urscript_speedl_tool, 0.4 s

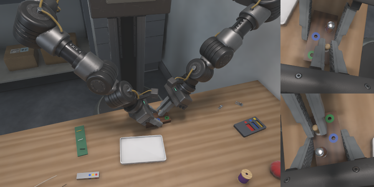R 66 632 525, 61 76 20, 30 1 -96, 50. L 84 615 543, -59 79 -18, -30 0 96, 10. Camera 650, 1 69 72, 100 -1 0

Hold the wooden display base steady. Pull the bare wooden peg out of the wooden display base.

speedl(in_tool([-0.006, 0.000, 0.008, 0.00, 0.00, 0.00]), a=5) # right
rq_move(182) # right
speedl(in_tool([0.001, -0.001, -0.001, 0.00, 0.00, 0.00]), a=5) # left
rq_move(255) # left
